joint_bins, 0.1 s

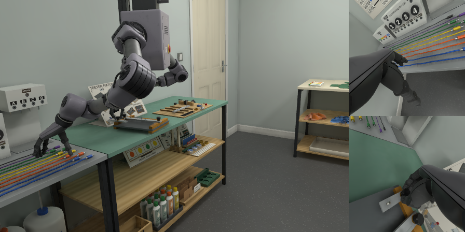R joints -38 40 126 25 -45 10, 302 -356 73, -1 0 -100, 97 26 -1, 17, tips 14 31 124, 22 62 125, 5 63 125, -11 40 60, -27 38 54. L joints -47 62 130 7 -43 56, 320 389 133, 0 0 -100, -100 0 0, 96, tips 15 12 123, 26 -105 124, 5 -106 125, -16 -106 122, -40 -102 103. Torso joints 638. Base. Camera -267 1375 541, 11 -96 -26, -99 -10 -4

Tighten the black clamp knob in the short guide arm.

136 102 127 93 109 156 5 128 128 128 128 128 128 128 128 128 128 128 128 128 128 128 130 125 128 130 127 124 255 128 128 128 128 128 128 128 128 128 128 128 128 128 128 128 128 128 128 128
